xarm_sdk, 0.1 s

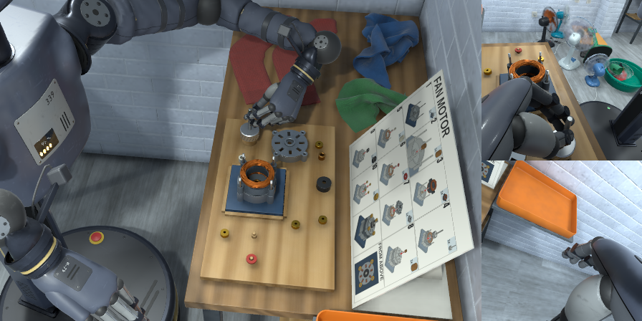R 404 -271 277, 0 0 -100, 100 0 0, 96, tips 15 -12 123, 21 106 124, 4 106 125, -13 107 122, -28 104 102. L 400 320 103, -68 -18 -71, -26 97 0, 1, tips 15 -38 124, 24 -54 125, 6 -54 125, -10 -40 59, -21 -39 53. Camera 721 -523 1049, -24 58 -78, 92 38 0
right.set_servo_cartesian([404.4, -270.6, 277.0, -179.9, 0.0, 90.0])
right.set_gripper_position(850)
right.move_thumb(14.9, -12.0, 123.1)
right.move_index(21.1, 105.6, 124.2)
right.move_middle(4.0, 106.3, 125.3)
right.move_ring(-12.5, 106.7, 121.6)
right.move_little(-28.1, 104.4, 102.2)
left.set_servo_cartesian([400.1, 320.0, 103.4, -180.0, -44.6, -164.8])
left.set_gripper_position(9)
left.move_thumb(14.6, -37.8, 124.3)
left.move_index(23.6, -53.9, 125.0)
left.move_middle(6.3, -53.6, 125.2)
left.move_ring(-9.6, -39.8, 58.9)
left.move_little(-21.1, -39.3, 53.4)

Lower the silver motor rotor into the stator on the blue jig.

right.set_servo_cartesian([404.2, -270.9, 277.1, -179.9, 0.0, 90.0])
left.set_servo_cartesian([401.0, 318.2, 121.3, -180.0, -44.6, -164.9])
left.set_gripper_position(0)
left.move_thumb(16.3, -49.3, 120.4)
left.move_index(22.4, -49.9, 123.4)
left.move_middle(5.8, -48.5, 123.0)
left.move_ring(-9.6, -40.8, 57.4)
left.move_little(-21.1, -40.3, 52.0)
